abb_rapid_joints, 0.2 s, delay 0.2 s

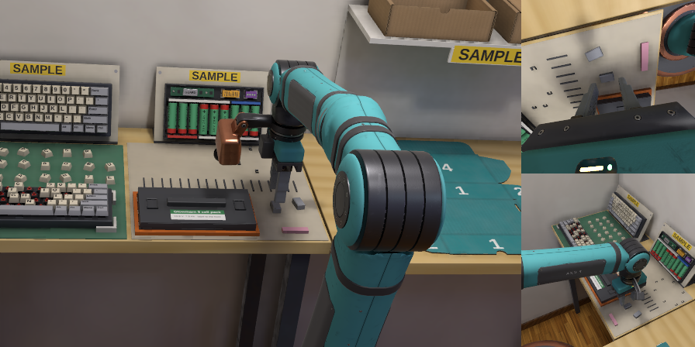R joints 21 -18 124 0 74 -92, 438 -142 47, 0 1 -100, -95 32 0, 38. Camera -721 670 917, 72 -48 -51, -49 -86 12
MoveAbsJ [20.8,-17.7,123.7,0.3,74.1,-92.5], vmax, fine, tool0;
g_MoveTo 37.9;

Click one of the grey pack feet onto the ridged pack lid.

MoveAbsJ [20.9,-17.6,124.4,-0.1,73.1,-92.5], vmax, fine, tool0;
